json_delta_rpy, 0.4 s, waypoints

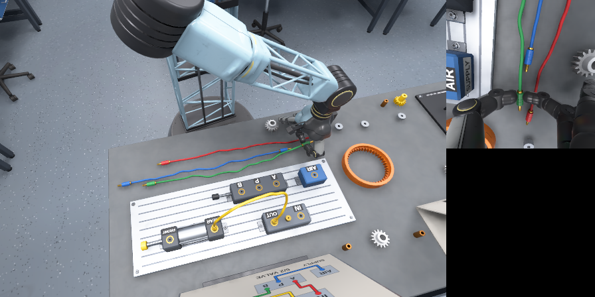R 580 149 22, 0 -1 -100, -100 4 0, 8, tips 0 -18 158, 30 121 161, 0 13 160, -30 118 162. Base. Camera 906 -273 781, -48 18 -86, 37 93 -2

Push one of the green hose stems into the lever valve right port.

{"arm": {"position": {"x": -0.6, "y": -3.3, "z": 32.5}, "rotation": {"roll": -3.8, "pitch": 0.4, "yaw": 2.5}, "grip": 0.00, "thumb": {"thumb_x": 0.0, "thumb_y": 3.1, "thumb_z": -1.5}, "index": {"index_x": 0.0, "index_y": 1.1, "index_z": -0.7}, "middle": {"middle_x": 0.0, "middle_y": -4.3, "middle_z": -2.4}, "ring": {"ring_x": 0.0, "ring_y": -0.1, "ring_z": 0.0}}}
